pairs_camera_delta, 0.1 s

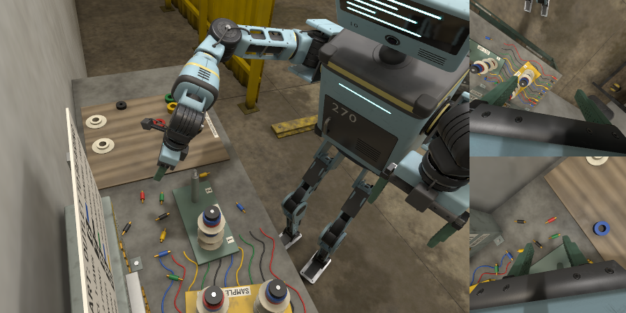R -217 34 971, -46 59 66, 3 -73 68, 56. L 306 111 607, -9 67 74, 69 58 -44, 110. Base. Camera 1755, 9 -67 -74

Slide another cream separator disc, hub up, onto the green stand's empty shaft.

R: position x=-16 y=+1 z=+12 rotation rx=+0.4 ry=-7.9 rz=-5.0 | L: position x=+0 y=+0 z=+0
